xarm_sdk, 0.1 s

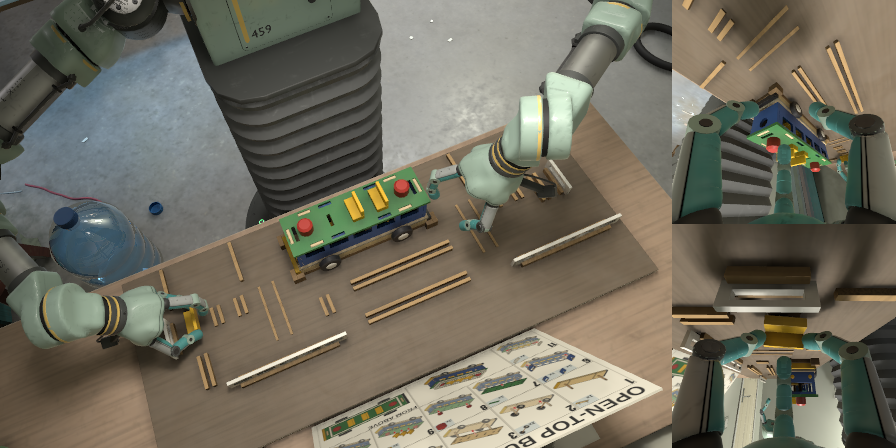R 421 -336 57, 0 58 -82, -87 41 29, 35, tips 0 -31 146, 24 18 146, -14 8 142. L 454 151 149, -20 -27 -94, 97 -16 -16, 65, tips 0 40 147, 35 -20 147, -35 -20 146. Base. Camera 781 -131 914, -44 9 -89, 38 92 -9
right.set_servo_cartesian([421.5, -336.0, 57.3, 160.7, 30.1, -125.2])
right.set_gripper_position(212)
right.move_thumb(0.0, -31.5, 146.2)
right.move_index(23.6, 17.8, 145.7)
right.move_middle(-13.9, 8.0, 141.9)
left.set_servo_cartesian([453.5, 150.8, 148.8, -170.1, 16.9, 83.5])
left.set_gripper_position(388)
left.move_thumb(0.0, 40.4, 147.0)
left.move_index(35.5, -20.0, 146.7)
left.move_middle(-34.8, -19.9, 146.3)
base.move(0.0, 0.0, 0.0)

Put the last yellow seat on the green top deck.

right.set_servo_cartesian([420.3, -327.8, 84.0, 160.7, 30.0, -125.2])
right.set_gripper_position(122)
right.move_thumb(0.0, -20.8, 143.1)
right.move_index(13.8, 5.4, 141.4)
right.move_middle(-14.4, 8.0, 141.3)
left.set_servo_cartesian([478.6, 188.1, 135.5, -172.6, 12.8, 70.7])
left.move_thumb(0.0, 40.2, 146.9)
left.move_index(35.3, -19.9, 146.7)
left.move_middle(-35.0, -20.1, 146.3)
base.move(-0.1, 0.0, 0.0)
